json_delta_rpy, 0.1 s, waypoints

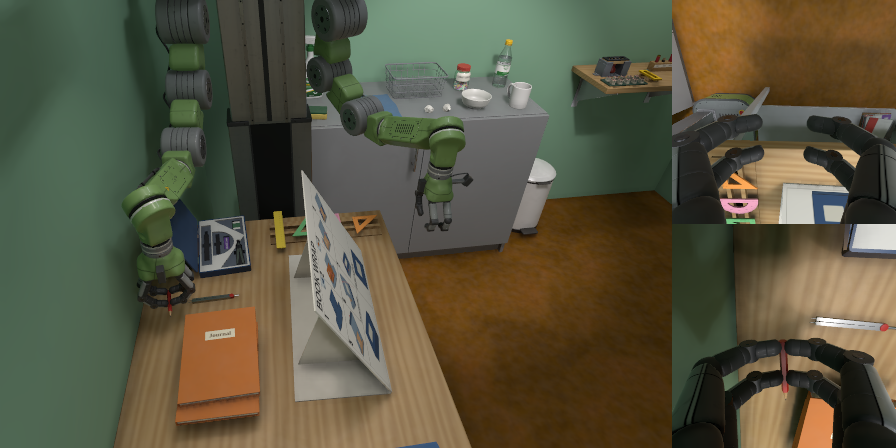R 605 -264 913, 1 -4 -100, -14 99 -4, 2, tips 18 -9 130, 18 9 130, -18 9 130, -18 -9 130. L 451 388 942, 0 -1 -100, 100 0 0, 42, tips 18 29 131, 18 -29 131, -18 -29 131, -18 29 130. Base. Camera 1358 -29 1703, -77 14 -63, 16 99 2

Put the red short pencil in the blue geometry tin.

{"right": {"position": {"x": -24.7, "y": 21.0, "z": 29.6}, "rotation": {"roll": 0.3, "pitch": 1.3, "yaw": 18.6}, "grip": 0.00, "thumb": {"thumb_x": 0.0, "thumb_y": 1.1, "thumb_z": -0.8}, "index": {"index_x": 0.0, "index_y": -4.2, "index_z": -2.5}, "middle": {"middle_x": 0.0, "middle_y": -4.6, "middle_z": -2.7}, "ring": {"ring_x": 0.0, "ring_y": 5.3, "ring_z": -2.6}}, "left": {"position": {"x": -0.1, "y": 0.5, "z": -0.1}, "thumb": {"thumb_x": 0.0, "thumb_y": -0.1, "thumb_z": 0.0}, "index": {"index_x": 0.0, "index_y": -0.2, "index_z": 0.0}, "middle": {"middle_x": 0.0, "middle_y": -0.3, "middle_z": 0.1}, "ring": {"ring_x": 0.0, "ring_y": -0.2, "ring_z": 0.7}}, "base": {"forward": 0.0, "left": -0.1, "turn_left": 0.0}}
